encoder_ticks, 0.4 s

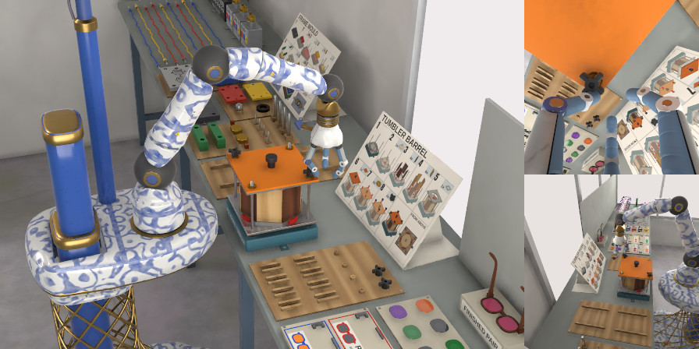R joints 20 22 16 93 -6 66 -9, 522 -65 220, 0 0 -100, 99 11 0, 45, tips 0 -27 145, 28 16 146, -28 16 147. Torso joints 540. Base. Camera -224 -1748 1349, 27 80 -53, 95 -32 0
2279,2299,2228,3110,1975,2794,1941,45,0,-27,145,28,16,146,-28,16,147,540,0,0,2048

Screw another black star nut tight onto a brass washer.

2284,2252,2233,3179,1986,2768,1931,50,0,-34,147,27,16,146,-27,15,147,540,0,0,2048
